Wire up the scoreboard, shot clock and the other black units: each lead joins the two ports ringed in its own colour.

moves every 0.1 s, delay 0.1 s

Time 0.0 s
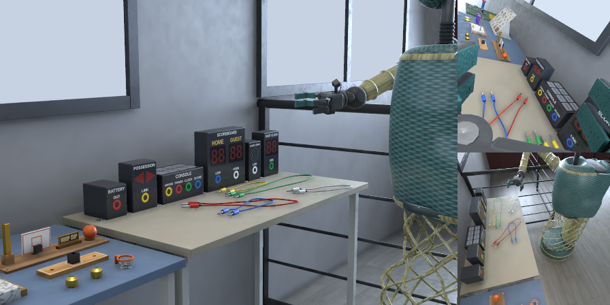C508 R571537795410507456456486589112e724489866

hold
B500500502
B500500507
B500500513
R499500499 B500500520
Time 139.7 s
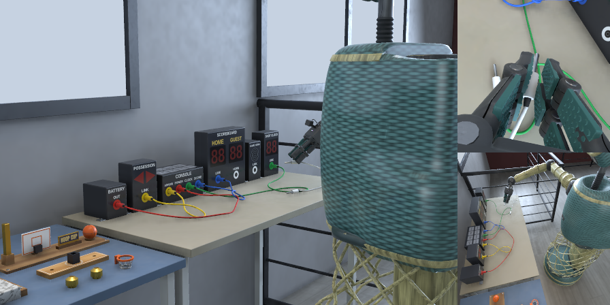C508 R568592836429568483477500597014e711527788

R487501526501519500500
R487502526501519500500
R487503527501519500500e489497507
R487504527501519500500
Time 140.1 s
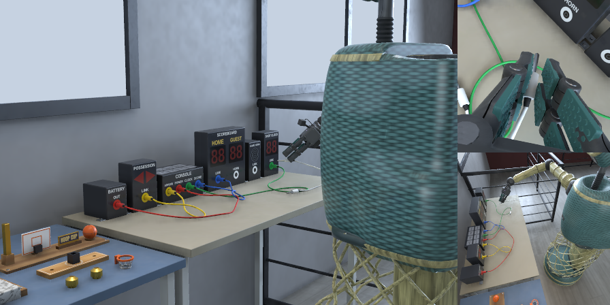C508 R562593848427568503505501600014e707525790

R487507526501519500500
R488508526501520500500
R488510524501520499500
R487511524501519499500
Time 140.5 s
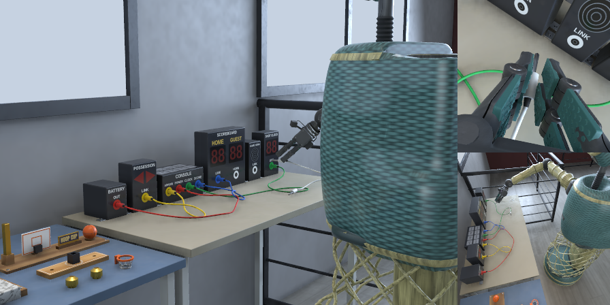C508 R557595859430568524533501594014e700523794

R486514522500519500500e475500512
R485516520500518500500e475508512
R485518518501512500500e473508512
R485518515e476506510
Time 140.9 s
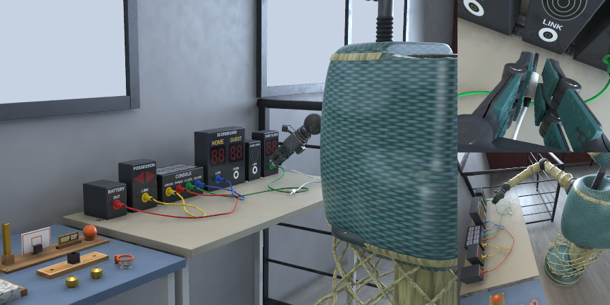C508 R551601869439568541557501582014e690522799

R490513508501501499500
hold
hold
R500499499
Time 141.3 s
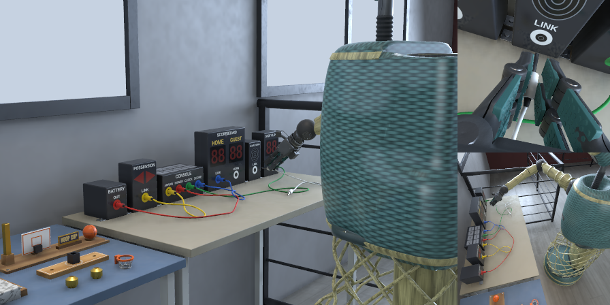C508 R547606873441568545561500579014e683524801

hold
R499501501
R495504505500501500500
R489508509
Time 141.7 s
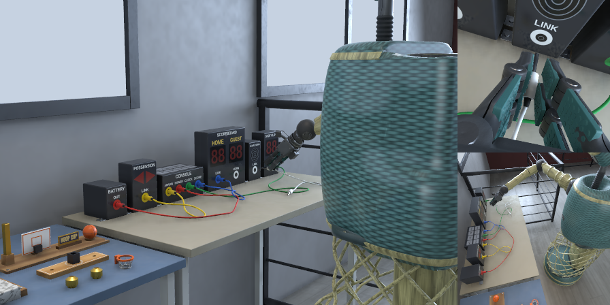C508 R547606873441568545561500579014e683524802

R486508510499501499500
R486506510
R489502509
R491500507
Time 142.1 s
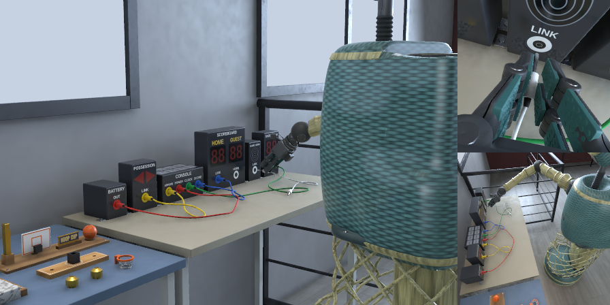C508 R542609878442568545562501579014e675524804

R491499506
R490499506
R490499507
R491499507
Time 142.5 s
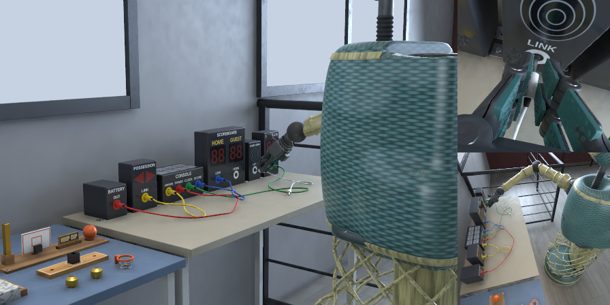C508 R537610881443569545562500579014e668524805

R492499505
R495499503
R498499501
R500499500
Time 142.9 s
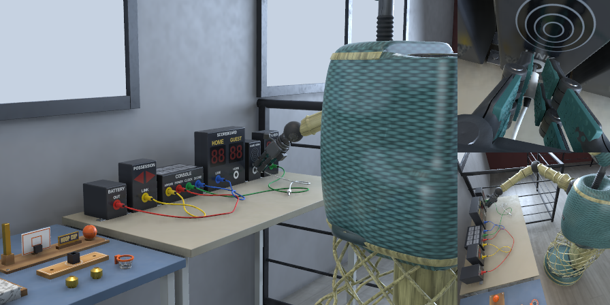C508 R536610883443569544562500579014e666523806

R501499499
hold
hold
hold
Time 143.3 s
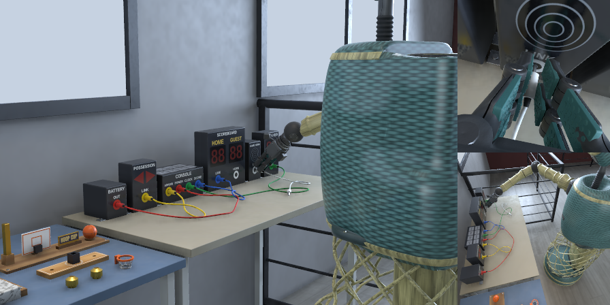C508 R536610883443569545562500579014e667524806

hold
R500498499
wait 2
R500498499501500500510
R500498499501500500509
R501499499500500500500
hold
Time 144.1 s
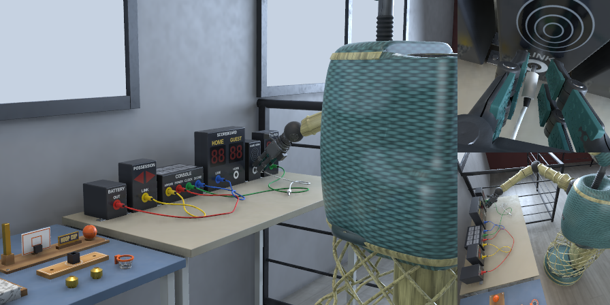C508 R536609882443568545562500579023e667524806

R505501495
R513503488
R515503487
hold
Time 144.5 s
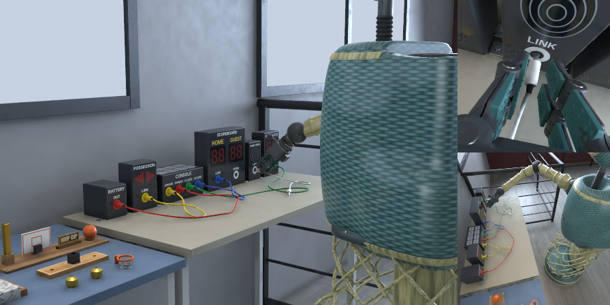C508 R540610879443568545562500579023e671524805

hold
hold
hold
hold
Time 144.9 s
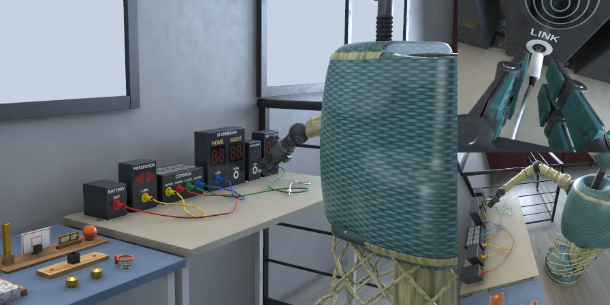C508 R540611879443568545562500579023e673524804

R499499499500500500477
hold
hold
hold
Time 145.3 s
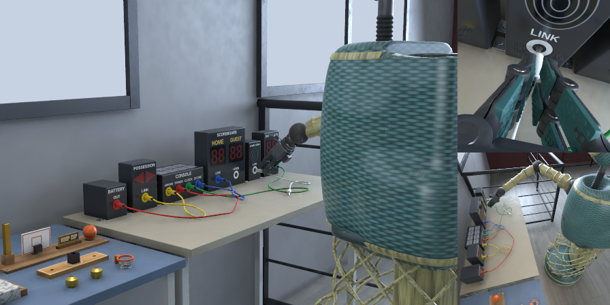C508 R540611879443568545562500579004e673524804

hold
hold
R497500501
R493500505
R489499507
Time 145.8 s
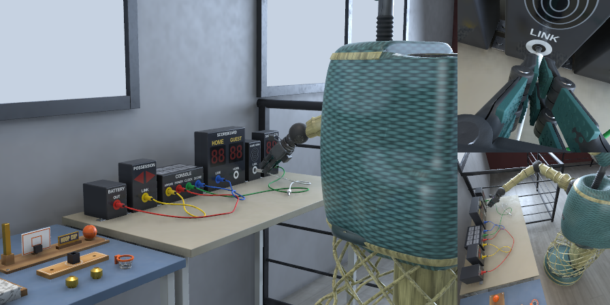C508 R540611879443569545562500578004e672524805

R487499509
R488501510
R490500508
R490500508
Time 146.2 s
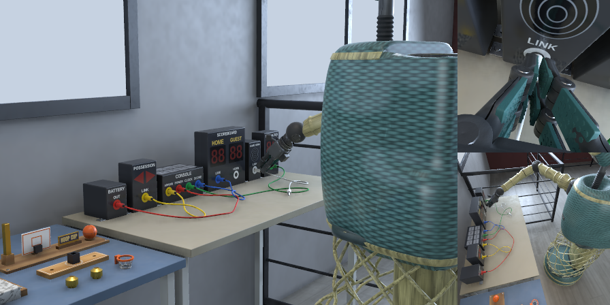C508 R538611881443569545562500578004e669523805

hold
R492500506
R496500503
R499500501
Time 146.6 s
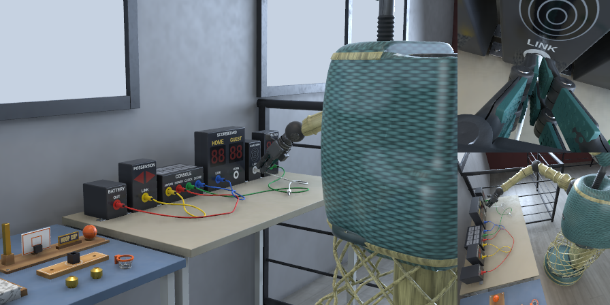C508 R538610881444570544562500578004e668523805

R501500499
R501500498
hold
R500500500500500500524
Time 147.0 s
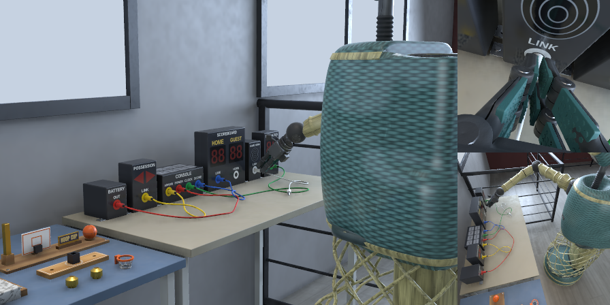C508 R538611880443569545562500579004e670524805

hold
R499500501
hold
hold
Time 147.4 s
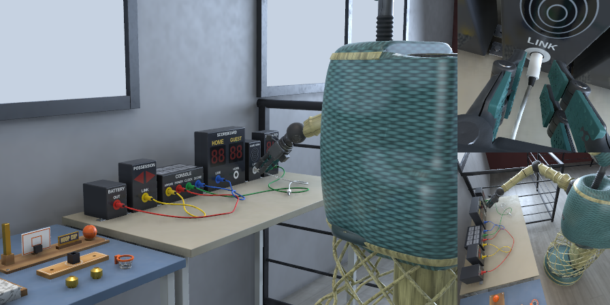C508 R538611881443569545562500578028e670524805

hold
R499499499
R498499499
hold
hold
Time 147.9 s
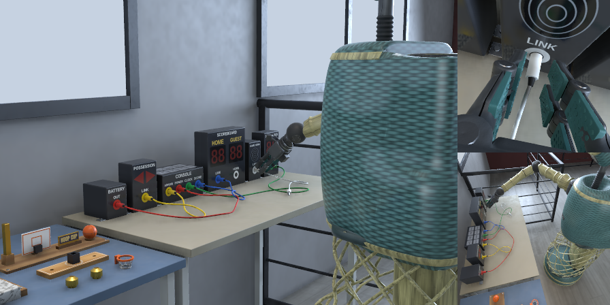C508 R538611881443569545562500578028e669524805

hold
R506487493500499500504e514498496
R512476487500497500500
R513475486500492500500
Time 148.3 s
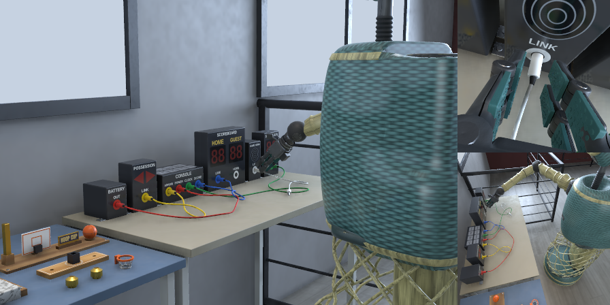C508 R540608879442569544561500579032e671523805

R508483487500486500538
R505489488500483500500
R505489487500482500500
R506489485500481500500
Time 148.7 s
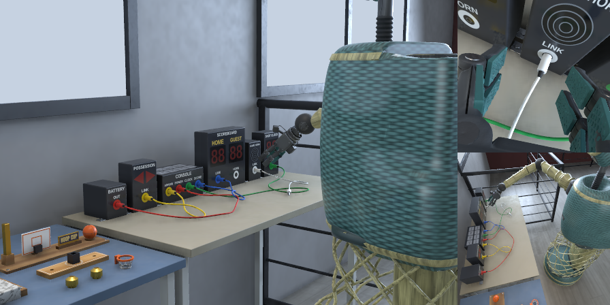C508 R543601874435569532544500590070e680520802

R505490483499481500500
R505491483499481500500
R504492482500480501500
R505493481500480501500
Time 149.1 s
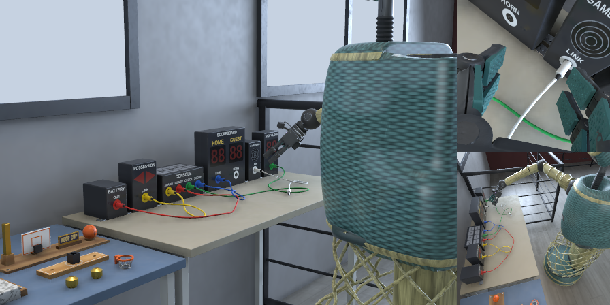C508 R546597867429569513518500598070e686525800

R506494481500480500500
R505494481500480500500
R505495481499480500500
R505497481499481500500
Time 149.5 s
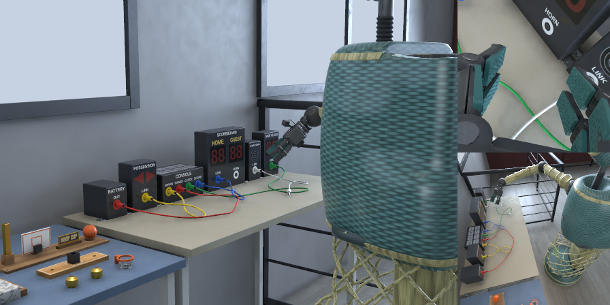C508 R548594859428569492488500599070e689529799

R505498481500481500500
R505498480500481500500
R506498480499480500500
R506500481499480500500
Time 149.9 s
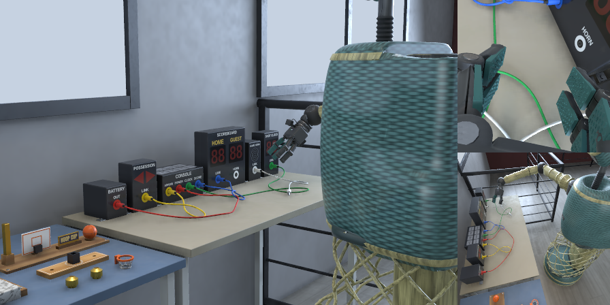C508 R551593851433569472461500592070e687531800

R506501481500481500500
R506502481500481499500
R506502481500481499500
R505504481500481500500
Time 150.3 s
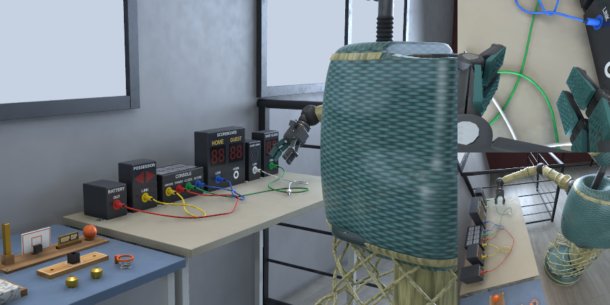C508 R554594843444569454437500577070e684532801

R505505481500481500500
R506507482500480499500
R505507483500480499500
R504508483499481500500
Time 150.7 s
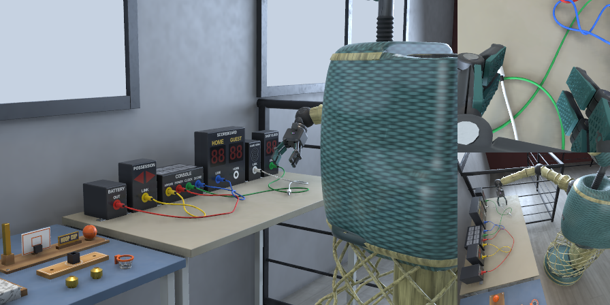C508 R557597835459569440417500556070e679533803

R505509483500481500500
R506510483500481499500
R505511484500481499500
R504511485500482500500
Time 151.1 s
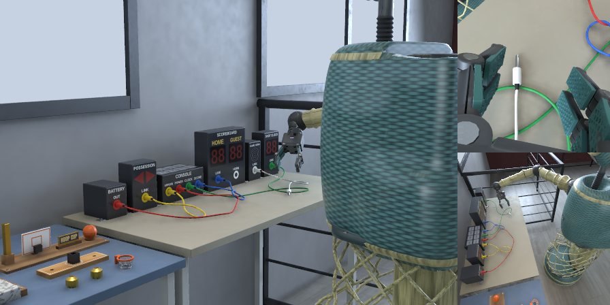C508 R560602827480569430404500527070e670535805

R504511486500485500500
R504509489500490500500
hold
hold
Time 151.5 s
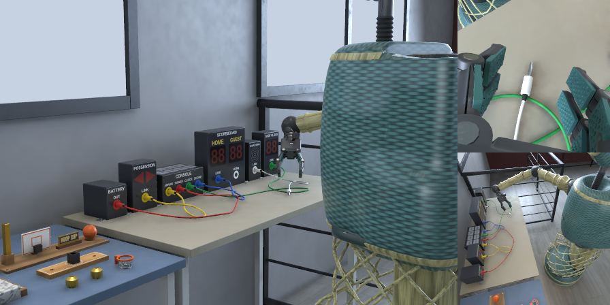C508 R561605823491568428401500512070e667536806

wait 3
R499500499
hold
R499500500
hold
